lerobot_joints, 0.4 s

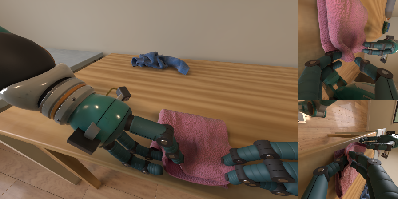R joints 63 80 -92 132 116 -12 -68, 277 -96 46, 2 82 -58, -1 58 82, 0, tips 0 -9 147, 12 7 148, -12 8 148. L joints 71 65 -97 133 -129 12 5, 267 15 47, -1 -82 -57, 0 -57 82, 28, tips 0 23 145, 12 -22 146, -12 -22 146. Torso joints 470. Base. Head 14 39. Camera 191 21 231, 75 19 -63, 25 -97 0
{"right_j1.pos": 62.7, "right_j2.pos": 79.7, "right_j3.pos": -91.7, "right_j4.pos": 132.0, "right_j5.pos": 116.3, "right_j6.pos": -11.5, "right_j7.pos": -68.1, "right_grip.pos": 0, "right_thumb_x.pos": 0.0, "right_thumb_y.pos": -8.7, "right_thumb_z.pos": 146.6, "right_index_x.pos": 11.5, "right_index_y.pos": 6.8, "right_index_z.pos": 147.7, "right_middle_x.pos": -11.5, "right_middle_y.pos": 7.6, "right_middle_z.pos": 147.7, "left_j1.pos": 70.8, "left_j2.pos": 65.1, "left_j3.pos": -96.7, "left_j4.pos": 132.8, "left_j5.pos": -129.1, "left_j6.pos": 11.5, "left_j7.pos": 4.6, "left_grip.pos": 22, "left_thumb_x.pos": 0.0, "left_thumb_y.pos": 23.2, "left_thumb_z.pos": 145.3, "left_index_x.pos": 11.5, "left_index_y.pos": -21.6, "left_index_z.pos": 146.3, "left_middle_x.pos": -11.5, "left_middle_y.pos": -21.8, "left_middle_z.pos": 146.2, "t1.pos": 469.6, "forward.pos": 0.0, "left.pos": 0.0, "turn_left.pos": 0.0, "pan.pos": 14.3, "tilt.pos": 39.0}

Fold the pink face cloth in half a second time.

{"right_j1.pos": 62.7, "right_j2.pos": 79.7, "right_j3.pos": -91.7, "right_j4.pos": 132.0, "right_j5.pos": 116.3, "right_j6.pos": -11.5, "right_j7.pos": -68.1, "right_grip.pos": 0, "right_thumb_x.pos": 0.0, "right_thumb_y.pos": 4.2, "right_thumb_z.pos": 141.0, "right_index_x.pos": 11.5, "right_index_y.pos": -2.9, "right_index_z.pos": 143.2, "right_middle_x.pos": -11.5, "right_middle_y.pos": -2.4, "right_middle_z.pos": 143.2, "left_j1.pos": 71.0, "left_j2.pos": 65.4, "left_j3.pos": -97.1, "left_j4.pos": 132.8, "left_j5.pos": -128.9, "left_j6.pos": 11.1, "left_j7.pos": 4.3, "left_grip.pos": 16, "left_thumb_x.pos": 0.0, "left_thumb_y.pos": 19.2, "left_thumb_z.pos": 145.3, "left_index_x.pos": 11.5, "left_index_y.pos": -17.6, "left_index_z.pos": 146.3, "left_middle_x.pos": -11.5, "left_middle_y.pos": -18.3, "left_middle_z.pos": 146.2, "t1.pos": 469.6, "forward.pos": -0.1, "left.pos": 0.0, "turn_left.pos": 0.0, "pan.pos": 14.2, "tilt.pos": 39.0}
